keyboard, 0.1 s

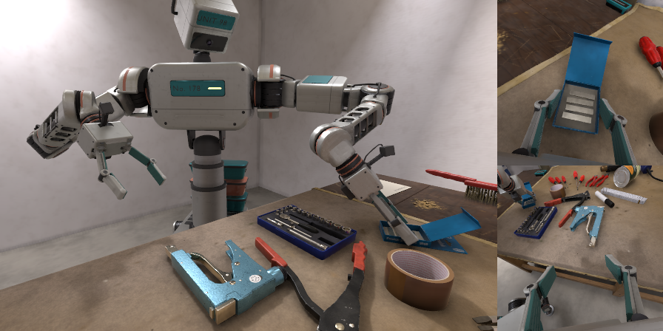R -249 183 557, 66 66 -35, -47 0 -88, 100. L 367 282 542, 65 73 -22, -32 0 -95, 77. Camera 306, 0 24 97, 100 0 0

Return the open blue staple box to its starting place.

L> z18
